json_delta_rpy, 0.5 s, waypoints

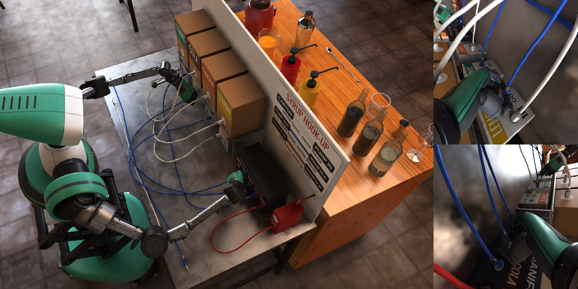R 666 -281 848, 60 -7 -80, -8 99 -15, 2, tips 19 35 106, 18 59 109, 6 45 62, -10 43 56, -22 42 51. L 660 272 854, 62 20 -76, 2 96 26, 2, tips 19 -35 107, 18 -59 108, 7 -46 63, -10 -43 56, -22 -42 50. Base. Camera 289 -859 2192, 22 51 -83, 91 -41 0

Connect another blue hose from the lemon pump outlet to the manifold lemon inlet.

{"right": {"position": {"x": 4.6, "y": -1.0, "z": -0.6}, "rotation": {"roll": 0.5, "pitch": -7.0, "yaw": 2.4}, "grip": 0.00, "thumb": {"thumb_x": 0.0, "thumb_y": 12.0, "thumb_z": -7.0}, "index": {"index_x": 2.0, "index_y": -10.9, "index_z": -5.8}, "middle": {"middle_x": 0.0, "middle_y": 0.0, "middle_z": 0.1}, "ring": {"ring_x": -0.1, "ring_y": 0.0, "ring_z": 0.0}, "little": {"little_x": 0.3, "little_y": -0.2, "little_z": -0.3}}, "left": {"position": {"x": 10.1, "y": 1.6, "z": 0.0}, "rotation": {"roll": 0.5, "pitch": -1.4, "yaw": -3.6}, "grip": 0.00, "thumb": {"thumb_x": 1.6, "thumb_y": -21.9, "thumb_z": -15.8}, "index": {"index_x": 3.9, "index_y": 20.1, "index_z": -14.0}, "middle": {"middle_x": 0.0, "middle_y": 0.0, "middle_z": 0.1}, "ring": {"ring_x": -0.1, "ring_y": 0.0, "ring_z": 0.1}, "little": {"little_x": 0.3, "little_y": 0.0, "little_z": -0.1}}, "base": {"forward": 0.1, "left": -0.1, "turn_left": 0.0}}
